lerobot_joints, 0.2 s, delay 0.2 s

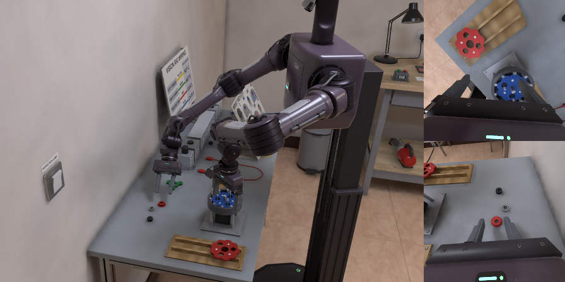R joints 48 26 -75 45 -40 21 -156, 583 -104 56, 20 68 -70, 96 -29 -1, 43. L joints 80 35 -111 111 -67 -17 14, 368 117 157, 0 0 -100, 50 -86 0, 109. Torso joints 879. Base. Camera 608 1370 1069, -13 -87 -47, -99 13 3
{"right_j1.pos": 48.3, "right_j2.pos": 26.4, "right_j3.pos": -75.0, "right_j4.pos": 45.0, "right_j5.pos": -40.4, "right_j6.pos": 20.8, "right_j7.pos": -155.6, "right_grip.pos": 39, "left_j1.pos": 80.5, "left_j2.pos": 34.6, "left_j3.pos": -111.1, "left_j4.pos": 110.8, "left_j5.pos": -67.4, "left_j6.pos": -16.9, "left_j7.pos": 14.5, "left_grip.pos": 99, "t1.pos": 878.5, "forward.pos": 0.0, "left.pos": 0.0, "turn_left.pos": 0.0}

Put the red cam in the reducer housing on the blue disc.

{"right_j1.pos": 49.5, "right_j2.pos": 23.9, "right_j3.pos": -78.8, "right_j4.pos": 40.7, "right_j5.pos": -37.5, "right_j6.pos": 23.3, "right_j7.pos": -153.7, "right_grip.pos": 39, "left_j1.pos": 78.6, "left_j2.pos": 47.0, "left_j3.pos": -117.1, "left_j4.pos": 106.8, "left_j5.pos": -57.3, "left_j6.pos": -17.3, "left_j7.pos": -7.4, "left_grip.pos": 99, "t1.pos": 878.5, "forward.pos": -0.1, "left.pos": 0.0, "turn_left.pos": 0.0}
